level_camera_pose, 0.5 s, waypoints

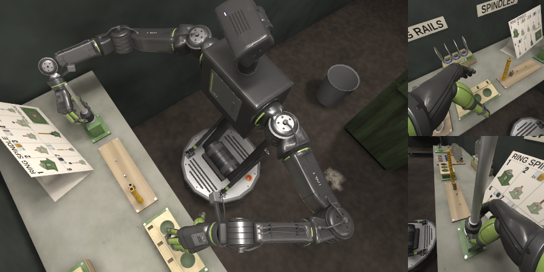R -440 1066 562, 49 87 -6, -7 -3 -100, 43, tips 15 15 124, 24 74 126, 7 74 125, -10 41 66, -22 39 59. L -14 915 113, -19 90 39, 90 0 44, 96, tips 15 12 123, 21 -106 124, 4 -106 125, -13 -107 122, -28 -104 102. Base. Camera 2005, 4 91 41, 100 -5 0
R390767390549587494493497400043t500500500i500500500m500500500r500500500l500500500 L496729278481590539590500544096t500500500i500500500m500500500r500500500l500500500 B500500500

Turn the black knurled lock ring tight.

R390767391543587476454499411024t501521496i499489498m499491497r500500497l501501497
